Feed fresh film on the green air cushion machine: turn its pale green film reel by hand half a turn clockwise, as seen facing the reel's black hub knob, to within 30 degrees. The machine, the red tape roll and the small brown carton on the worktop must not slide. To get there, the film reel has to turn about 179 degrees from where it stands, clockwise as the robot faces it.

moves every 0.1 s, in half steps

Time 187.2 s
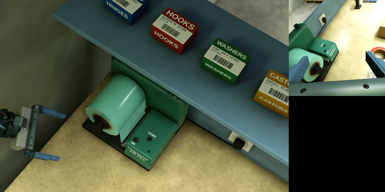C561 R464809386584555503493516402110e402759298

hold
R503504503500496504500
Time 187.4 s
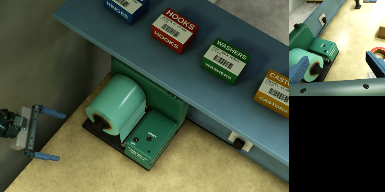C561 R464809386584555504494516402110e402759298

R510512508501490513500
R515524515502480522500
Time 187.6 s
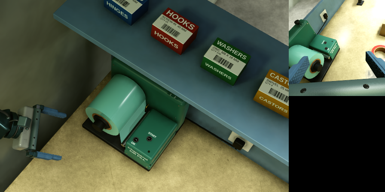C561 R465810387580559507497516401110e403759298

R519534523503470529500
R517546533508464533500
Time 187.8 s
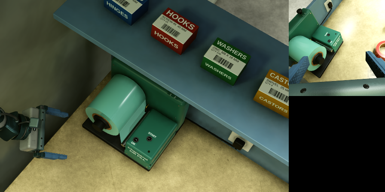C561 R467814389572567517506518402110e404759296

R516554541515460537500
R514566549527462535500
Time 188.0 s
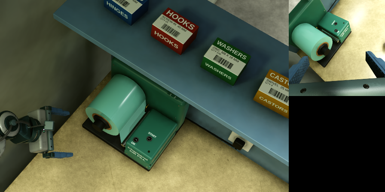C561 R468820394560574530517525405110e406758295

R517574553537468532500
R521586550546480530500
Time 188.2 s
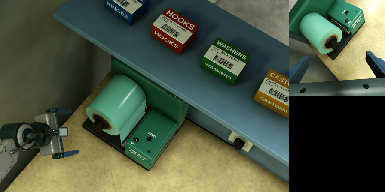C561 R470828399549575545522540411110e408758295

R525594545554492526500
R524600536559502524500
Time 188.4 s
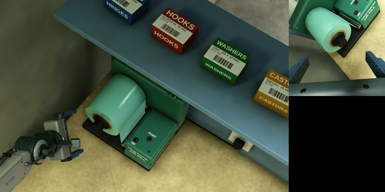C561 R473837403542569560519558421110e411759297

R516604528561508525500
R505602524563512521500
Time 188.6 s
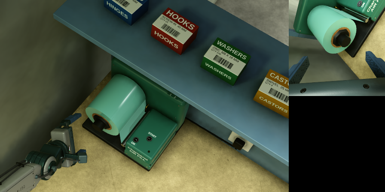C561 R475847406539558572511574434110e414761301

R497596523562512517500
R492582519556514501500
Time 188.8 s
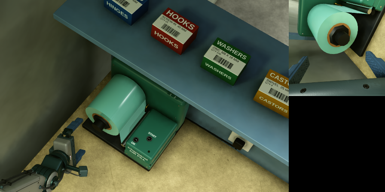C561 R474856408540544581504587451110e417764309

R500566511544516488500e516554597
R504548502529518477500e505550584
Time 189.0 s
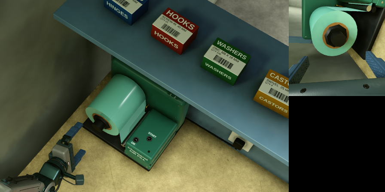C561 R474863409547530583507593463110e418770319

R505530498516516476500
R503516497508510481500
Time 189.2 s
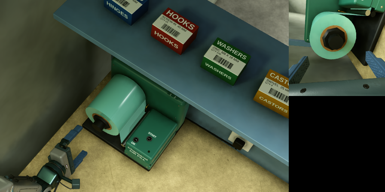C561 R475865408554522581512593466110e419774326

R503504499502506490500
R503500499
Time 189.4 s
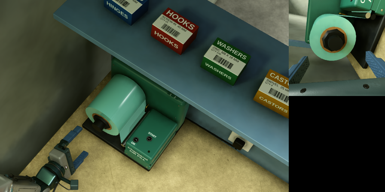C561 R475866408555521581514593466110e418776328

hold
hold
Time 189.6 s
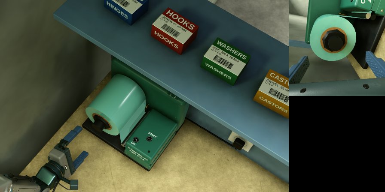C561 R475866408556521581514593466110e418776328

R513506516508498497487
R528510533516498492475
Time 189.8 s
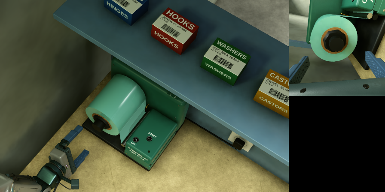C561 R477866410555517582516594469093e418777329

R542514552520500489500
R546510558521500487488
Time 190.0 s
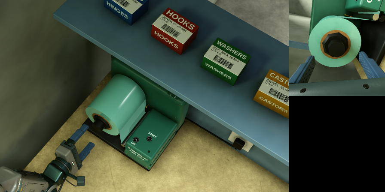C561 R481867415556509582520595476074e421782335

R539506553517500490500
R532506543512498492487e527544530
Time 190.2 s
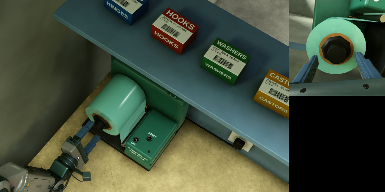C561 R485868421556503583523595481061e423788340

R524500531508500497500
R516500519
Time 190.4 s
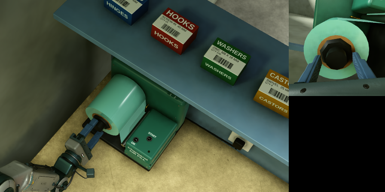C561 R488868423556500583524596484060e426791342

R506498511
hold
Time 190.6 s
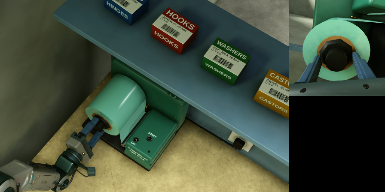C561 R488868424556500583524596483060e426792342

hold
hold
R500500500500500500460
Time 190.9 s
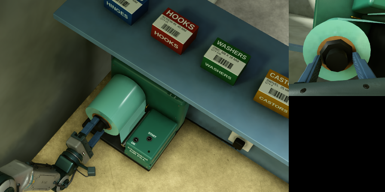C561 R488868424556500583524596483060e426792342

R500500500500500500460
R500500500500500500460
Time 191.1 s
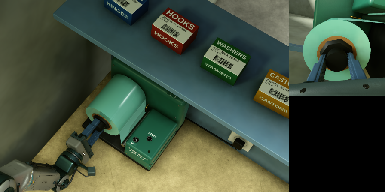C561 R488868424556500583524596484040e426792342

R500500500500500500490
R500500500507500509490
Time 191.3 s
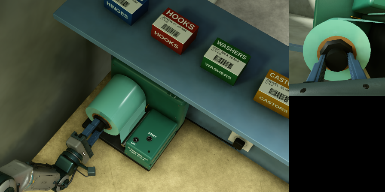C561 R488868424556500583524596484040e426792342

R500500500517500527490
R500500500532500548500
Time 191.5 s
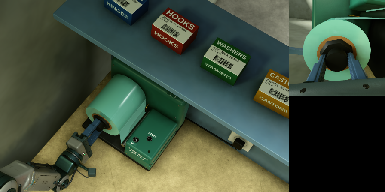C561 R488868424556500583513599491040e427792342

R500502500546500568500
R501502498554500580500
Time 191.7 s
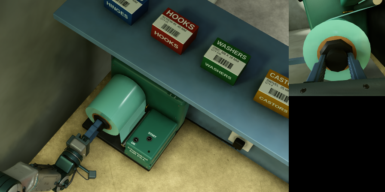C561 R488868424556500583487599509040e430792340

R501502498556500585500
R501502498556500585500
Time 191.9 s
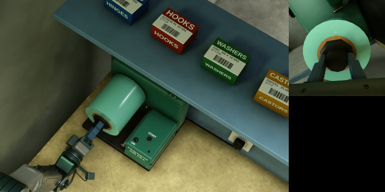C561 R488868424556500583460587528040e435791338

R501502498556498585500
R500504500556498585500
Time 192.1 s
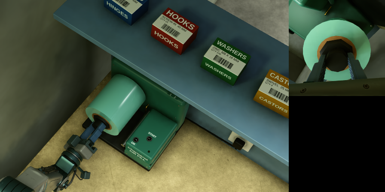C561 R488868424556499583437564543040e439792336

R500504500556498585500
R498504499556498585500
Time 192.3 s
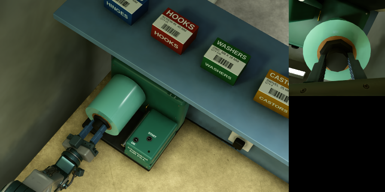C561 R488868424557499582422533553040e444792333

R498504499554500585500
R498504499554500585500
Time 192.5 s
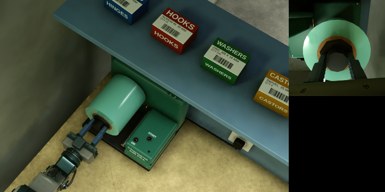C561 R488868424557499582418499557040e448793331

R498504499556500585500
R498504499556500585500
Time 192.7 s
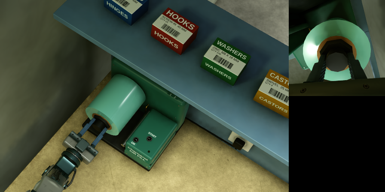C561 R488868424557500582423464553040e452794328

R497504501556500585500
R497504501556500585500
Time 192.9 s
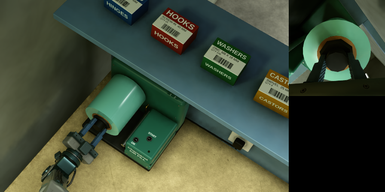C561 R488868424557500582439433542040e457796325

R497504501553498582500
R497502501544498568500
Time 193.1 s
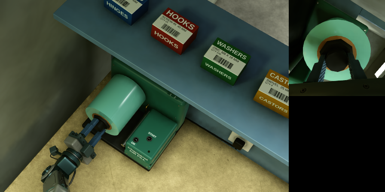C561 R488868424557500582460413528040e462799322

R497502501533498550500
R497502501518498529500
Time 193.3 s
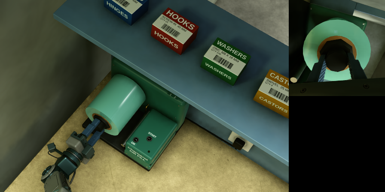C561 R488868424557500582474405518040e465801320

hold
hold
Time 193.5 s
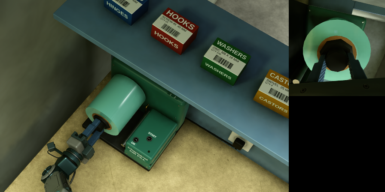C561 R488868424557500582476404516040e466801319

R497502501498498499515e506502496
hold
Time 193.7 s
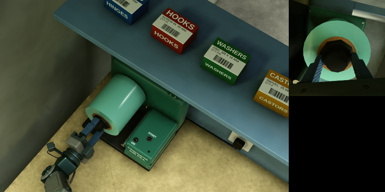C561 R488868424557500582476404517055e466801319

R498500499498500499521
R493498491
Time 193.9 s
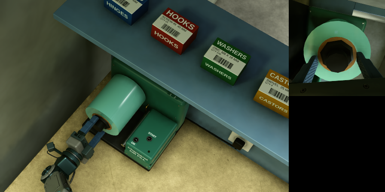C561 R488868424557501582476404517075e467802319

R482498475500500500520
R470494453
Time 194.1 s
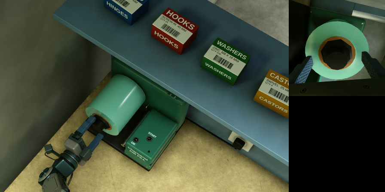C561 R486868421557501582476404517095e466800319

R457486435500500500515
R452478428e488458467
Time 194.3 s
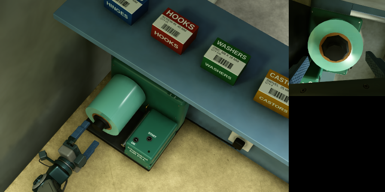C561 R481866414557501582476404517110e465797316

R452474433
R464476444
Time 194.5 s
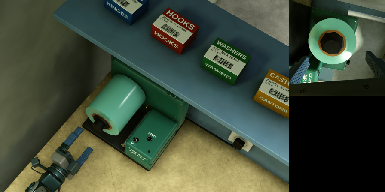C561 R476864408556501583476404517110e464793313

R475480462
R485488479
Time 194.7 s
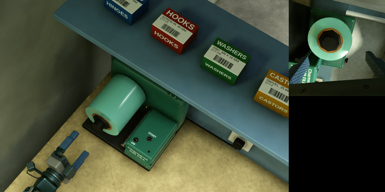C561 R474862404556501583476404517110e462789311

hold
hold
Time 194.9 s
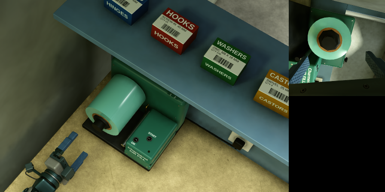C561 R474862404557501582476404517110e462789310

hold
hold
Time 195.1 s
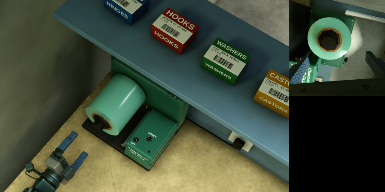C561 R474862404557501582476404517110e462789310

hold
R500500500
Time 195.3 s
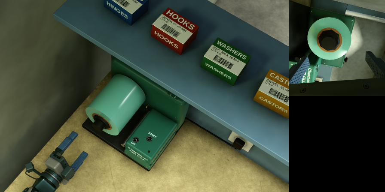C561 R474862404557501582476404517110e462789310

hold
hold
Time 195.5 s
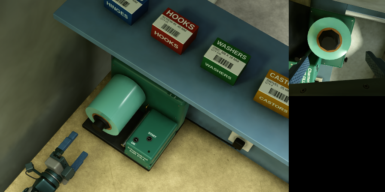C561 R474862404557501582476404517110e462789310

done
